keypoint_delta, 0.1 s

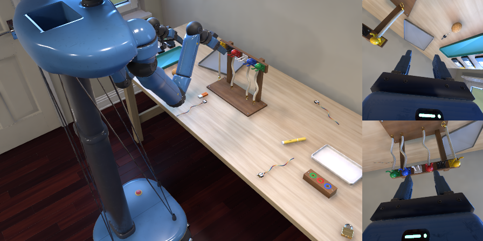R 131 923 1566, 55 73 41, -59 -1 81, 55. L -89 985 1767, 51 74 44, -84 31 45, 55. Base. Camera 1288, -5 66 75, 100 7 0

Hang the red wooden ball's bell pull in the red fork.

R497498497500500498500501498 L500500500 B500500500
